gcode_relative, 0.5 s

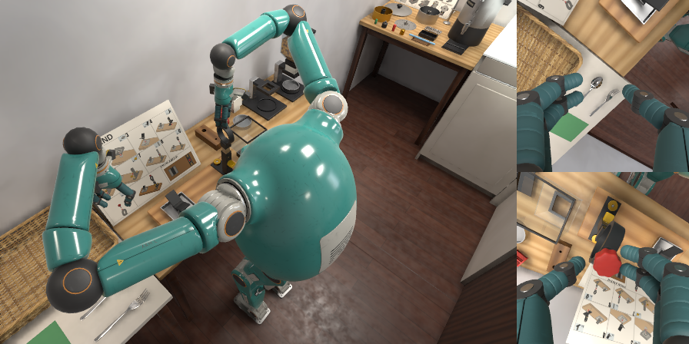R 312 -51 318, 0 1 -100, -52 86 2, 39, tips 0 -29 146, 12 27 146, -12 27 147. L 295 383 303, 1 0 -100, -79 -61 0, 44, tips 0 31 146, 12 -30 147, -12 -30 147. Base. Camera -299 487 1059, 40 -48 -79, -73 -68 4

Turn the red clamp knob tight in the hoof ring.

T1 G91 G1 X1.3 Y2.9 Z-0.3 A-0.3 B-0.2 C62.2 S38.9
T2 G91 G1 X0.0 Y0.0 Z0.0 A0.0 B0.0 C0.0 S43.9
